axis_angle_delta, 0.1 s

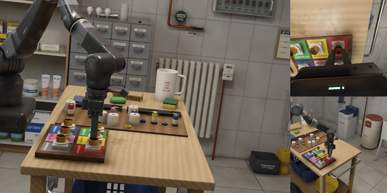R 454 -452 934, 0 0 -100, 0 -100 0, 23. Base. Camera 502 -1957 1447, 7 97 -24, 99 -4 10

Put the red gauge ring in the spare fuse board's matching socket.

position: 0.0 0.0 -0.3; rotation: -1.00 0.04 -0.08 0.1; gripper: 1.7
